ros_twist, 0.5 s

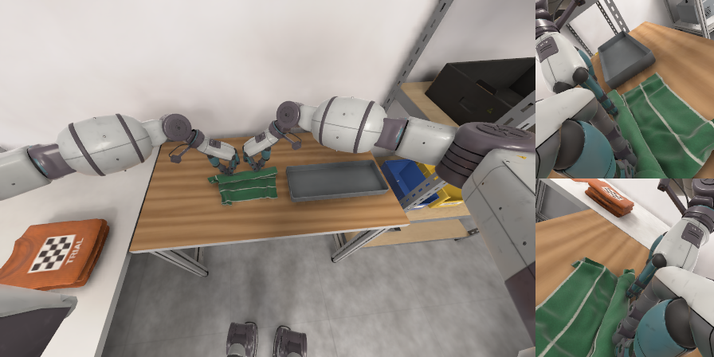R 646 113 843, -1 5 -100, -25 97 5, 0, tips 20 51 153, 30 62 155, 6 60 153. L 616 223 834, 2 -5 -100, -25 97 -5, 0, tips 20 -51 153, 29 -63 155, 6 -62 153. Camera 186 9 1433, 57 7 -82, 13 -99 0

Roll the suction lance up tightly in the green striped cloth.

right_twist: {linear: {x: -0.001, y: -0.001, z: 0.002}, angular: {x: 0.00, y: 0.00, z: 0.00}}
right_gripper: {position: 0.000}
right_thumb: {thumb_x: 0.000, thumb_y: 0.000, thumb_z: 0.000}
right_index: {index_x: 0.000, index_y: 0.000, index_z: 0.000}
right_middle: {middle_x: 0.000, middle_y: 0.000, middle_z: 0.000}
left_twist: {linear: {x: -0.002, y: 0.001, z: -0.001}, angular: {x: 0.00, y: 0.00, z: 0.00}}
left_gripper: {position: 0.000}
left_thumb: {thumb_x: 0.000, thumb_y: 0.000, thumb_z: 0.000}
left_index: {index_x: 0.000, index_y: 0.000, index_z: 0.000}
left_middle: {middle_x: 0.000, middle_y: 0.000, middle_z: 0.000}
